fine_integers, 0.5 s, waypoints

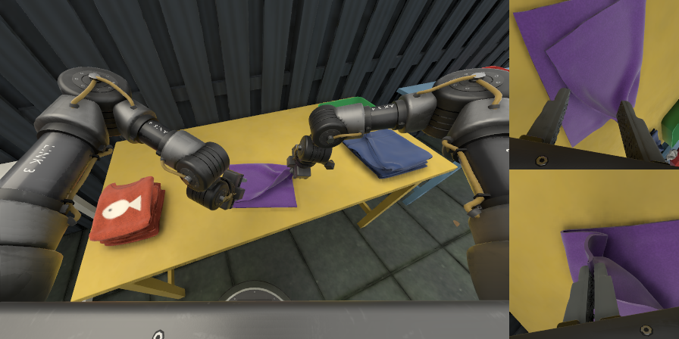R 563 -154 905, 42 7 -90, -91 1 -42, 4. L 465 49 917, 56 -29 -78, 70 -34 63, 52. Base. Camera 127 -1 1418, 65 0 -76, 0 -100 0
56272,-15389,90498,-19543,19506,-3664,355,46457,4856,91731,21380,13349,4549,5200,0,0,0

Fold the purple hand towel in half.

58144,-15297,89197,-19868,19882,-3259,0,45827,7930,91785,22147,17280,3410,5200,-15,0,-1
